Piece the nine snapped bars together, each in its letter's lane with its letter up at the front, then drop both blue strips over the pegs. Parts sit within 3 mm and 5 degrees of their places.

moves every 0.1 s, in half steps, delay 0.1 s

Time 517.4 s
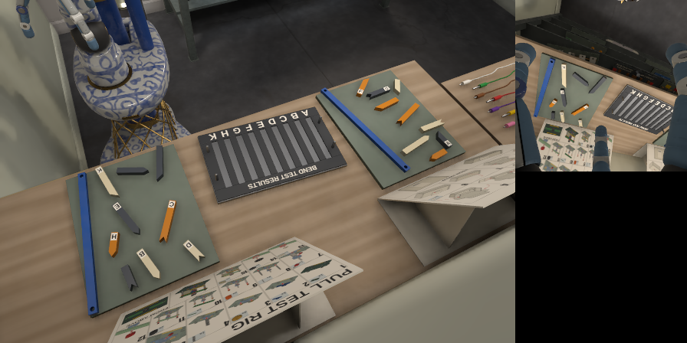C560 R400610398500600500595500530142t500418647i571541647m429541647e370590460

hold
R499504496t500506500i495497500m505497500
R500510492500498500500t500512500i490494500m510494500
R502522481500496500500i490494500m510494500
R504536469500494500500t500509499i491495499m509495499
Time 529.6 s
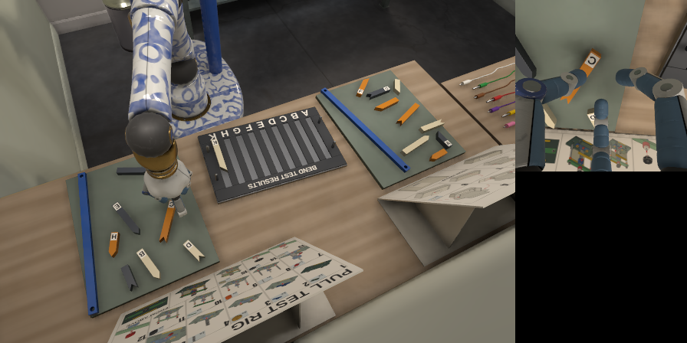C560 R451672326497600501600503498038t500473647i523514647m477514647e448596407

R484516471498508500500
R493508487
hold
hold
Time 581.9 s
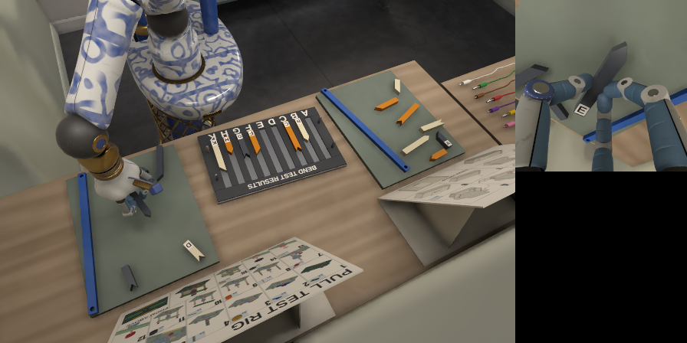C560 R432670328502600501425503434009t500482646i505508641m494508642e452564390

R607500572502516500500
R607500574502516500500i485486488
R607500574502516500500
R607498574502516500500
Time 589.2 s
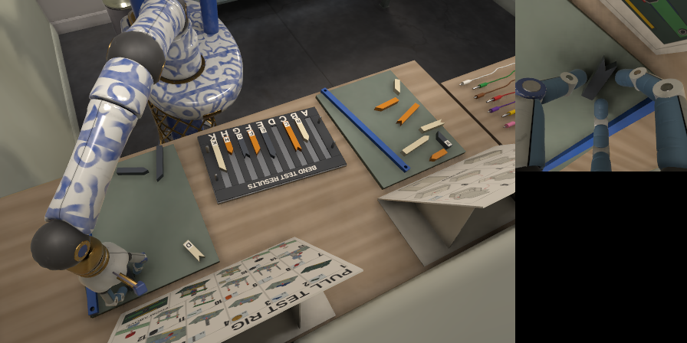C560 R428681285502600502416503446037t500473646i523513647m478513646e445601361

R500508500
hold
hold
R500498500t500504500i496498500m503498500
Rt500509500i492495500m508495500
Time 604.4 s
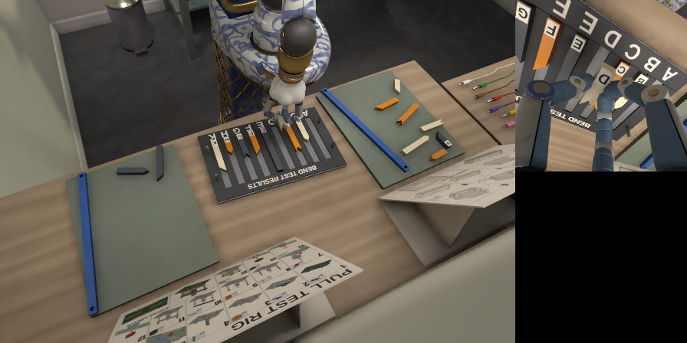C560 R516670389496600499594504534009t500482646i506508641m495508642e513551447

hold
hold
hold
hold
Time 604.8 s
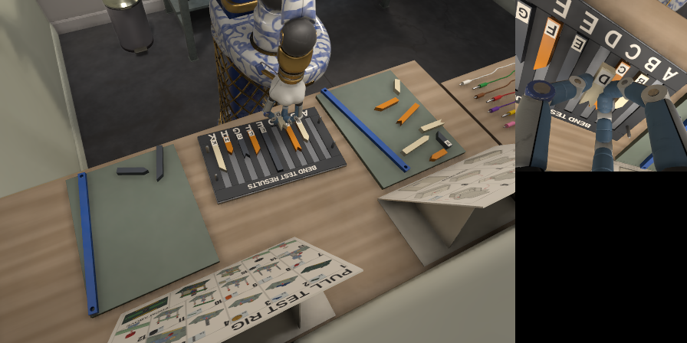C560 R516670389496600499594504534009t500482646i506508641m495508642e513551447

R496532499500502502500
R493560497
R495554497498502502500
R498532500
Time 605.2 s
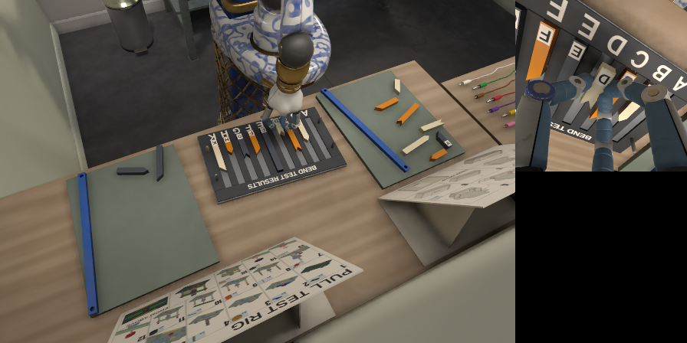C560 R515678388495600499594505533009t500482646i506508641m495508642e514553442

R500518502
R502510500
R500508500
R500506500
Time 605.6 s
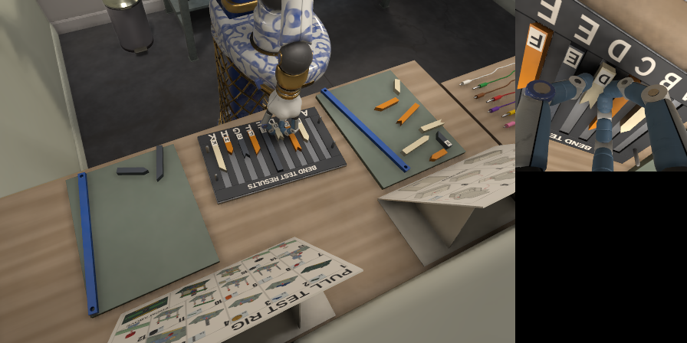C560 R515682388495600498594506533009t500482646i506508641m495508642e514554438

hold
hold
Rt500512494i492493494m508492494
R500500500t500501500i499500500m501500500
Rt500499500i501500500m499500500
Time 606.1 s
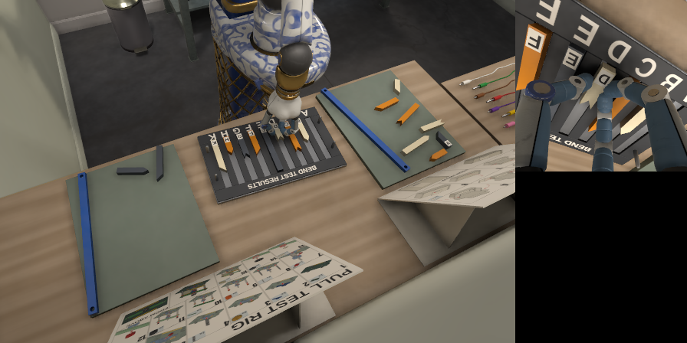C560 R515683388494600498594506533009t500482646i506509641m495509642e514555437

R500500500t500498500i501501500m499501500
R500500500t500498500i502500500m498500500
Rt500497500i502501500m498501500
Rt500493500i509503502m491503502
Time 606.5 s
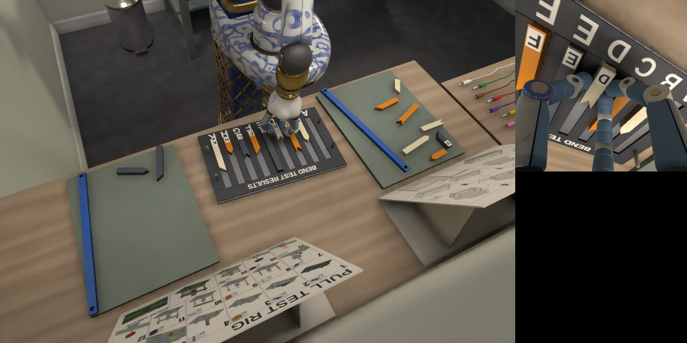C560 R515682388495600498594506533014t500480646i508510642m493510642e514555437

Rt500492500i512503503m487503503
Rt500495500i512502503m488502503
R500498500t500499501i508501503m492501503
R500488500i505501502m494501502
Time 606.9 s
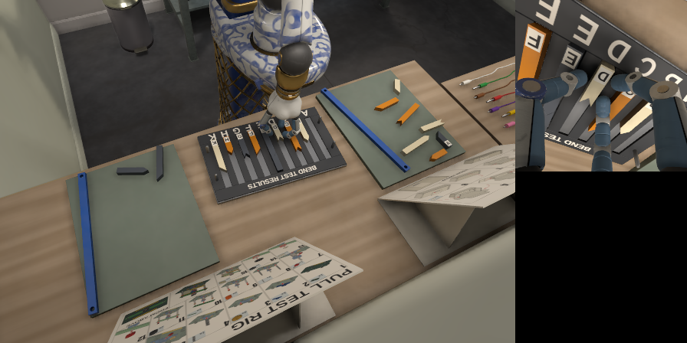C560 R515682388495600498594506533030t500473646i518512644m483512645e514555437

R500474500i504501502m495501502
R502460502i502501501m497501501
R509452502m499501500
R524456509502504500500
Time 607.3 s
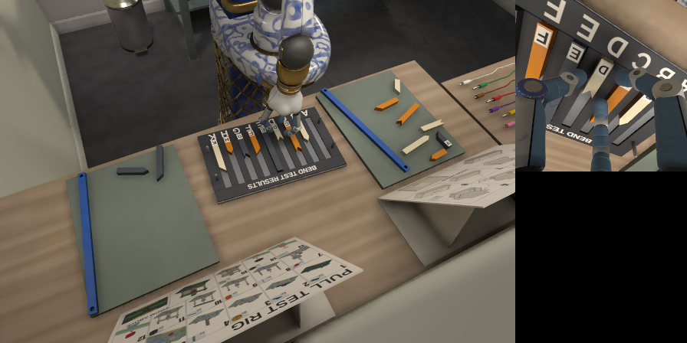C560 R515677388495600498594506533037t500473647i523513647m477513647e514553442

R543468520502508500500
R564484532500510500500
R584496540500512500500
R597500545502516498500
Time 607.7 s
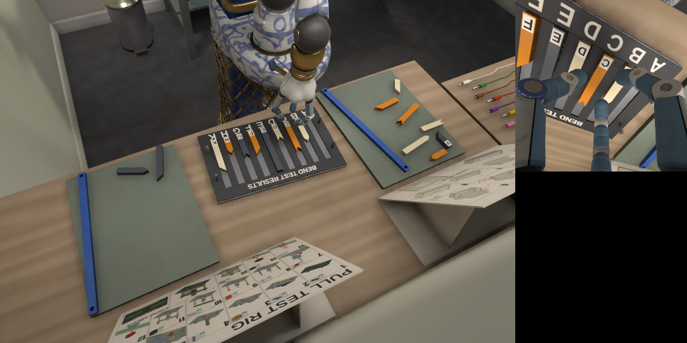C560 R524670393495600499596506528037t500473647i523513647m477514647e516550450

R604500550502518498500
R607500551500516498500
R609500553502516498500
R609500551502518498500
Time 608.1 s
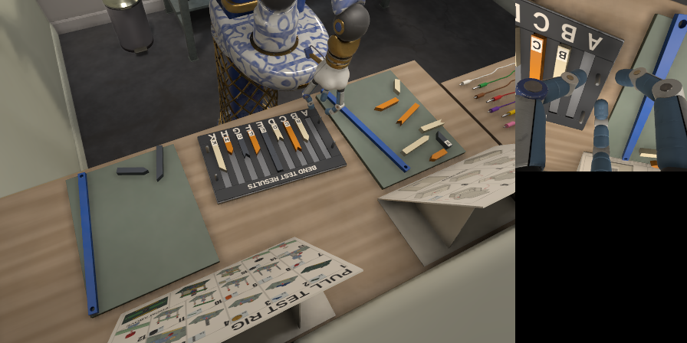C560 R547670404495600499599506516037t500473647i523513647m477514647e521549453

R606500550502518498500
R607502551502516498500
R609502551501516496500
R609500551501516496500
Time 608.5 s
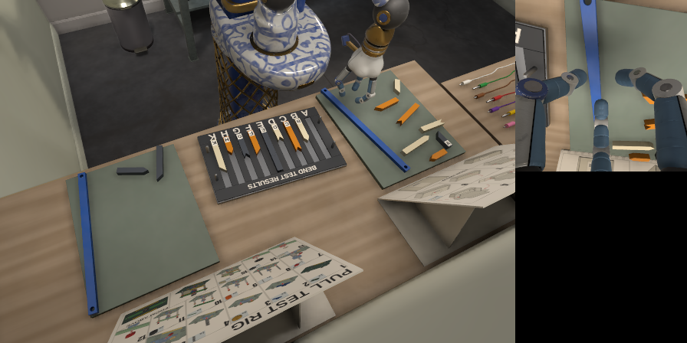C560 R570670415495600500600505503037t500473647i523513647m477514647e529551452

R609500551502516498500
R607502551500518498500
R604506548500516498500
R590514543502514498500
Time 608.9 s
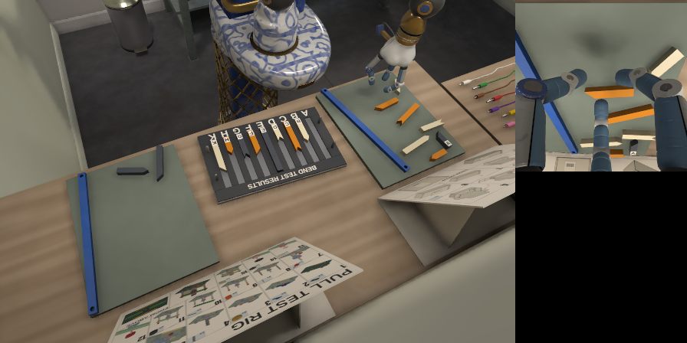C560 R594670427496600500599504490037t500473647i523513647m477514647e540554451

R572520534502512498500
R550520522500508498500
R530516514500504498500
R514508507
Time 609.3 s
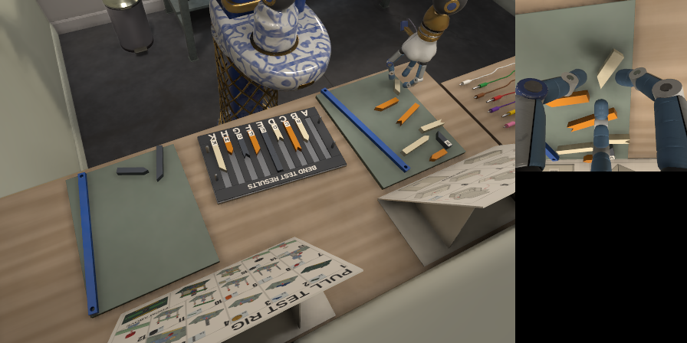C560 R611674435496600500598504481037t500473647i523513647m477514647e552560450

hold
hold
hold
R500514498
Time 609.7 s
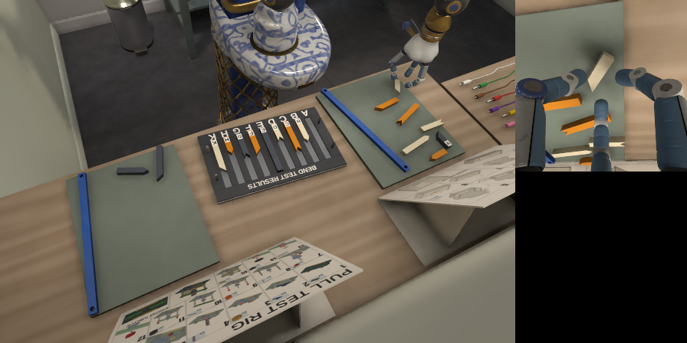C560 R612675436496600500598504480037t500473647i523513647m477514647e553561449

R499528496
R500534498500500498500
R498530500
R498522500
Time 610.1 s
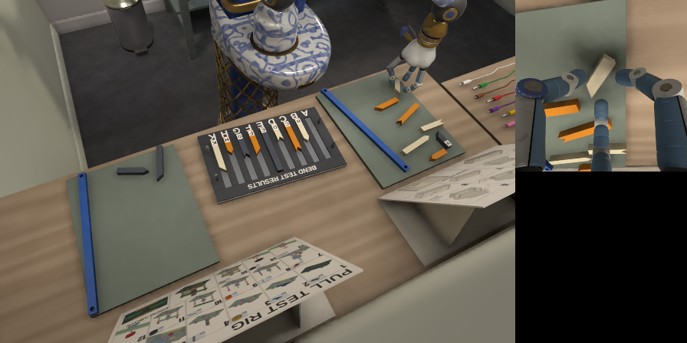C560 R612680435497600500598503480037t500473647i523513647m477514647e556563448

R500512498
hold
R500502500
hold
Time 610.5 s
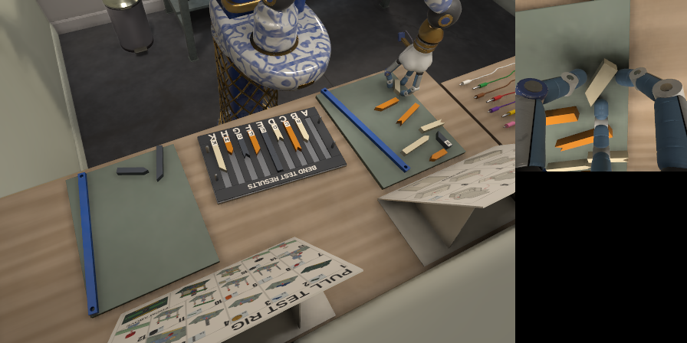C560 R612683435497600500598503480037t500473647i523513647m477514646e557564447

hold
R500500500t500504499i497498500m502499500
R500498500t500510499i493496500m507496500
Rt500507500i494497500m506497500
Rt500507498i492495497m508495497
Rt500514493i482489490m518489490
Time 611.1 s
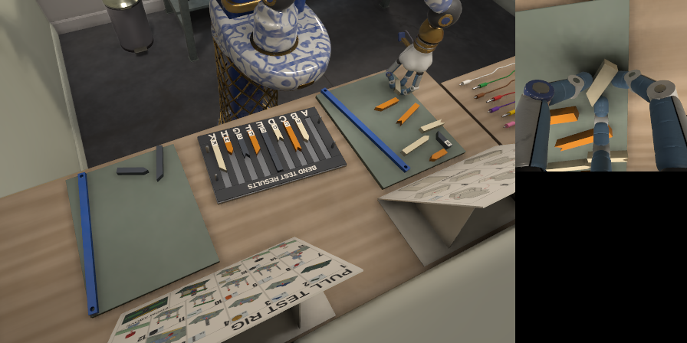C560 R612683435497600500598503480025t500480647i518511647m482511647e557564447

Rt500522488i474484482m526485483
R500498500t500522488m522485485
R500496500t500524487i486485489m513486490
R500486500t500523488i484486488m514487489
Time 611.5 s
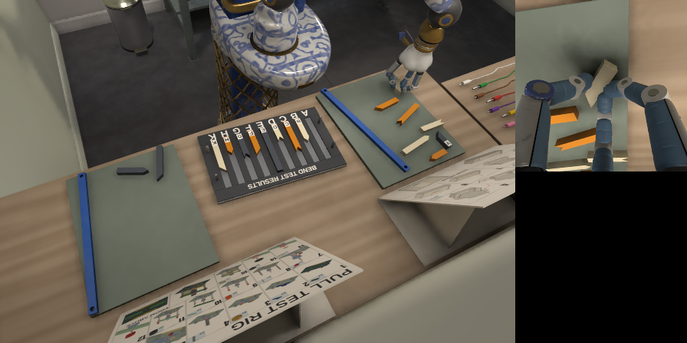C560 R612683435497600500598503480009t500482646i506508641m495508641e557564447

R498474500
R496460499
R493450493500504500500t500522488i485486487m515486488
R478456484500514500500
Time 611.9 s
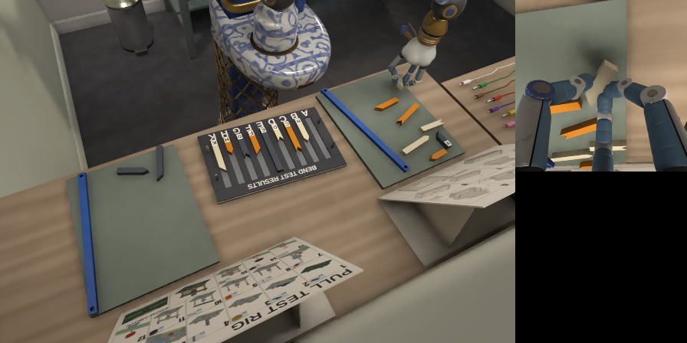C560 R612676435498600500598502480009t500482646i505509642m494509641e554561449

R458468474500524502500
R432482457500536502500
R413494444502546500500
R401500437500554500500
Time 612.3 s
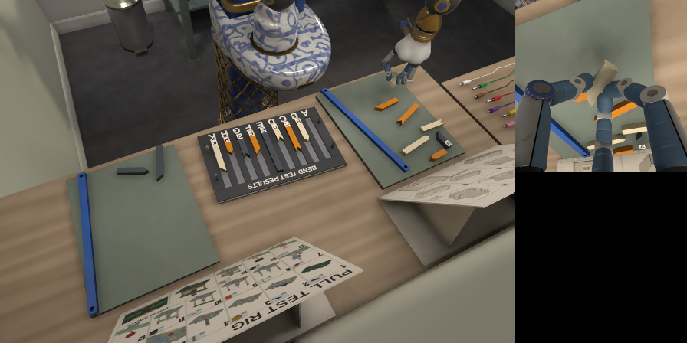C560 R600670427497600501591503459009t500482646i505509642m494509641e545556451

R394500434500558502500
R392500432500560502500
R392500432500560502500
R392500432500560502500
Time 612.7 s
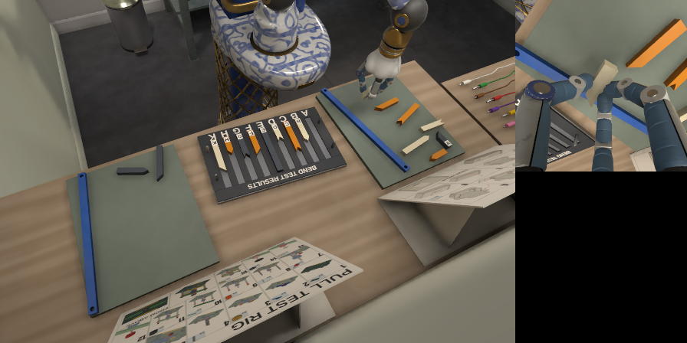C560 R577670413499600503564503423009t500482646i505509642m494508641e535553451

R390500431498560502500
R392498430498558502500
R392500432500560502500
R392500432500560502500
